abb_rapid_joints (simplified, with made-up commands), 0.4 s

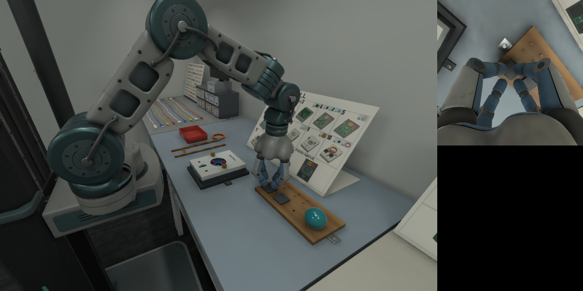R joints 95 -93 35 91 -1 53 88, 476 -182 851, 0 1 -100, 1 -100 -1, 25, tips 0 -22 158, 22 0 157, 0 22 158, -21 0 157. Torso joints 551. Base. Camera 122 -572 1224, 37 81 -45, 90 -43 -2
MoveAbsJ [95.3,-92.6,35.5,91.3,-0.8,53.5,87.5], v10, fine, tool0;
g_MoveTo 25.1;
Set_thumb [0.0,-22.1,157.5];
Set_index [21.6,0.0,157.3];
Set_middle [0.0,21.9,157.6];
Set_ring [-21.4,0.0,157.4];
Set_torso [551.2];
Set_base [0.0,0.0,0.0];

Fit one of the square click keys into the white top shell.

MoveAbsJ [95.2,-93.0,36.0,91.8,0.1,52.3,87.2], v20, fine, tool0;
g_MoveTo 25.5;
Set_thumb [0.0,-21.7,157.6];
Set_index [22.1,0.0,157.7];
Set_middle [0.0,22.3,157.8];
Set_ring [-21.8,0.0,157.6];
Set_base [0.1,0.0,0.0];
